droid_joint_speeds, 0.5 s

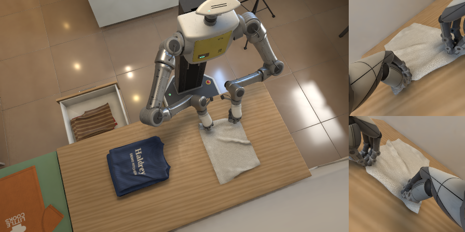R joints 64 48 -116 130 2 -73 124, 452 -101 822, -2 9 -100, 100 9 -1, 0, tips 18 48 134, 25 56 136, 6 58 134, -12 52 131. L joints 27 35 -72 126 1 -86 81, 463 57 822, -2 -9 -100, -100 9 1, 0, tips 18 -48 131, 24 -58 134, 6 -61 134, -11 -59 132. Torso joints 773. Base. Camera 859 -488 2459, -31 11 -94, 33 94 0

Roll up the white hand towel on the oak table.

[0.07, 0.02, 0.04, 0.01, 0.21, 0.10, -0.06, 1.00, 0.000, 0.000, 0.000, 0.000, 0.000, 0.000, 0.000, 0.000, 0.000, 0.000, 0.000, 0.000, 0.04, 0.00, 0.07, 0.01, 0.22, -0.04, -0.03, 1.00, 0.000, -0.004, -0.001, 0.000, 0.002, 0.000, 0.000, 0.000, 0.000, 0.000, 0.002, 0.000, 0.001, 0.000, 0.000, 0.000]
